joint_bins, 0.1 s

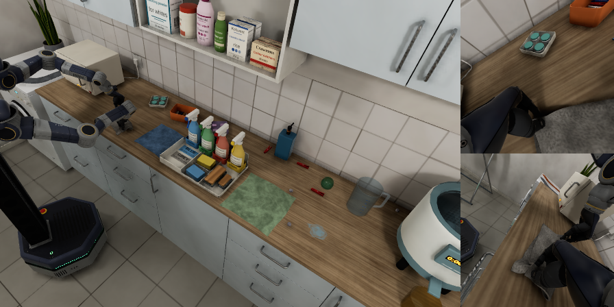R joints 8 68 -75 40 101 -73 -80, 561 12 23, 0 1 -100, -23 97 1, 0, tips 14 43 124, 15 63 125, 6 45 62, -10 43 56, -22 42 51. L joints 37 82 -104 71 71 -58 69, 599 197 30, -20 -26 -94, -88 -38 29, 0, tips 15 -37 125, 16 -53 126, 6 -45 63, -10 -43 56, -22 -42 51. Torso joints 636. Base. Camera 334 -1471 1197, 41 58 -70, 85 -52 7

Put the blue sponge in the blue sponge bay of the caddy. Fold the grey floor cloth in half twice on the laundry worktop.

128 128 128 128 128 128 128 10 128 114 130 127 138 130 128 127 132 128 127 129 129 128 129 128 128 128 128 128 128 128 1 128 128 128 128 128 128 128 128 128 128 128 128 128 128 128 128 128 128 128
